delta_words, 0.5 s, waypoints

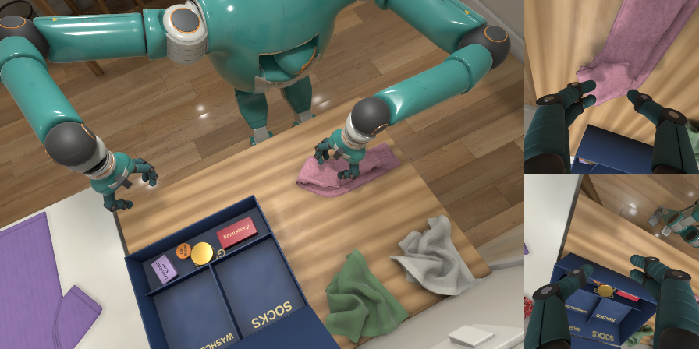R -349 663 245, 0 100 1, 57 -1 82, 52, tips 0 -35 145, 12 34 147, -12 34 147. L 110 773 337, -20 98 -1, 67 13 -73, 44, tips 0 31 145, 12 -30 147, -12 -30 147. Base. Camera 852, -9 92 38, 100 9 0

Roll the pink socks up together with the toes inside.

R right 0t500500500i500500500m500500500 L left 13 down 29 near 2 tipaway 4 ccw 22 tipright 9 open 1t500500500i500500500m500500500
